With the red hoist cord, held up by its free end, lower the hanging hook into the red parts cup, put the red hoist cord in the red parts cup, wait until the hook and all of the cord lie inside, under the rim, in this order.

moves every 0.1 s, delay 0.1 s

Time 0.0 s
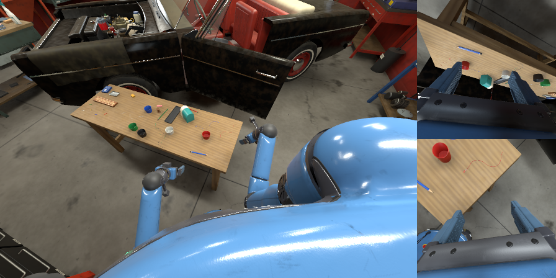C556 R558677371487588546585487551094e544650272 L449679326512580559401505514094e439650214

hold
B500499501
B499495504
B498490508
B498484512
B497479516
B496474519
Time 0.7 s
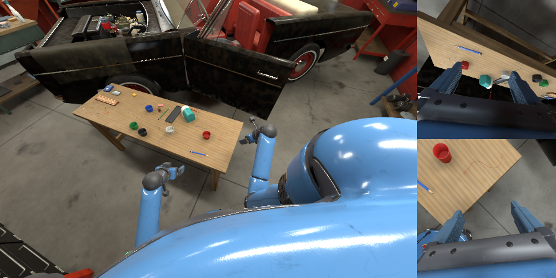C556 R558677371487588546585486551094e545650272 L449680326512580559401505514094e440650214

B496471522
B496466526
B495462530
B494459533
B494456534
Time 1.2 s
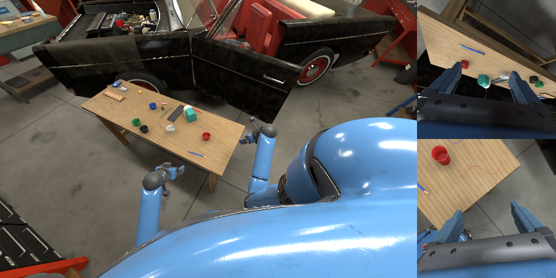C556 R558677371487588546585486551094e545650272 L449680326512580559401505514094e440650214

R501500500 B494453536
B494451538
B493449540
B493447541
B493446542
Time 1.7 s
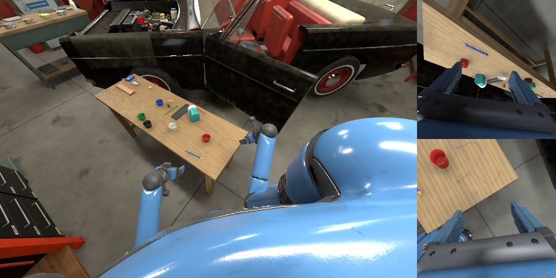C556 R558677371487588546585487551094e544650272 L449680326512580559401505514094e439650214

B494446542
B493446542
B493447541
B493448540
B494450539
